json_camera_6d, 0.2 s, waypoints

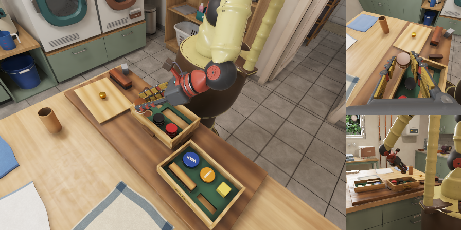R -97 -44 657, -78 21 59, 30 -70 65, 41. Camera 1505, 8 -65 -76
{"arm": {"position": [-0.097, -0.044, 0.657], "rotation": [-0.551, -0.684, -0.478, 0.303, -0.697, 0.649], "gripper": 0.041}}

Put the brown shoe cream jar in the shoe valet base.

{"arm": {"position": [-0.083, -0.059, 0.715], "rotation": [-0.581, -0.608, -0.541, 0.160, -0.737, 0.656], "gripper": 0.032}}
